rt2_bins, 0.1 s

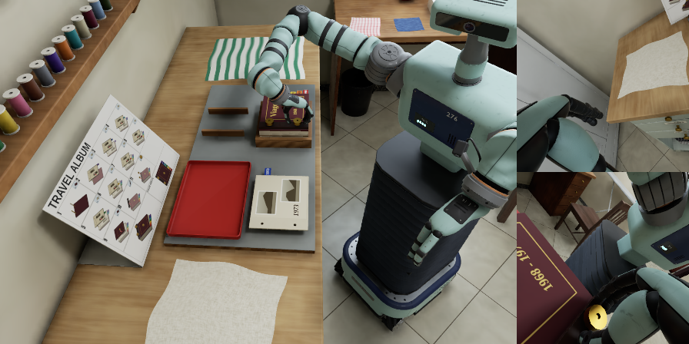R 346 -321 1015, -1 -1 -100, -84 54 0, 35, tips 13 15 104, 20 63 105, 6 63 105. L 497 259 1205, 0 0 -100, -100 0 0, 81, tips 13 10 103, 18 -89 104, 3 -90 105. Base. Camera 903 391 1798, -32 -58 -75, -82 56 -8

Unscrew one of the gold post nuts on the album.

0 128 128 128 129 128 87 144 128 128 128 128 128 128 128 128 128 128 128 128 128 128 128 0 128 128 128 128 128 128 128 128 128 128 128 128
